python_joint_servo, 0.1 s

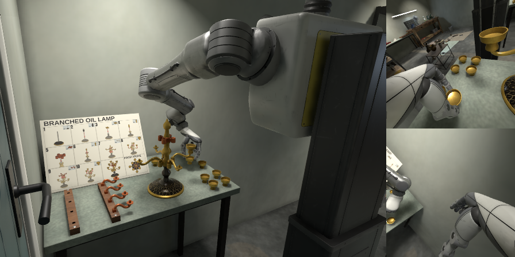R joints 77 71 -49 110 -103 81 -140, 585 -207 487, 0 -6 -100, 96 28 -2, 104, tips 9 -10 133, 25 112 135, 7 113 135, -11 113 131. L joints 68 26 -87 67 119 -71 -80, 568 70 71, -17 17 -97, 59 81 4, 24, tips 14 -20 134, 17 -73 136, 7 -48 69, -11 -45 61. Torso joints 807. Base. Camera -396 589 543, 84 -46 -28, -46 -88 5
right.servo_j([1.339, 1.245, -0.860, 1.928, -1.796, 1.407, -2.452])
right.gripper.move(0.104)
right.move_thumb(0.009, -0.010, 0.133)
right.move_index(0.025, 0.112, 0.135)
right.move_middle(0.007, 0.113, 0.135)
right.move_ring(-0.011, 0.113, 0.131)
left.servo_j([1.195, 0.458, -1.515, 1.166, 2.084, -1.240, -1.396])
left.gripper.move(0.024)
left.move_thumb(0.014, -0.020, 0.134)
left.move_index(0.017, -0.073, 0.136)
left.move_middle(0.007, -0.048, 0.069)
left.move_ring(-0.011, -0.045, 0.061)
torso.move(0.807)
base.move(0.000, 0.000, 0.000)

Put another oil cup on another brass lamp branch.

right.servo_j([1.337, 1.246, -0.861, 1.929, -1.797, 1.406, -2.452])
left.servo_j([1.283, 0.499, -1.516, 1.236, 2.132, -1.342, -1.407])
left.gripper.move(0.009)
left.move_thumb(0.014, -0.032, 0.132)
left.move_index(0.018, -0.060, 0.133)
left.move_middle(0.007, -0.048, 0.068)
left.move_ring(-0.011, -0.046, 0.061)
